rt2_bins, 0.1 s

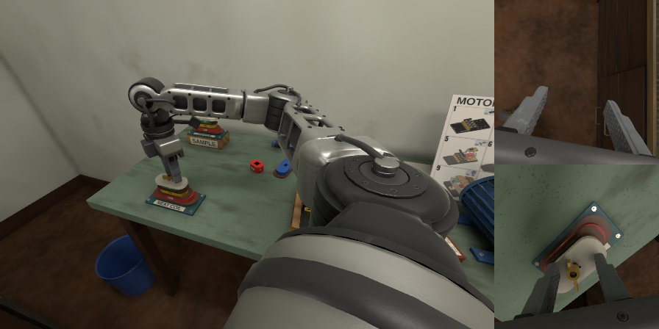R 464 -311 98, -1 0 -100, -95 30 0, 44. L 289 471 175, -2 40 -91, 100 5 0, 70. Base. Head -59 36. Camera 86 -75 416, 42 -69 -59, -86 -52 0

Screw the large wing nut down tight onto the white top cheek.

0 122 125 128 128 128 141 154 128 128 128 128 128 128 93 128 128 128 128 128
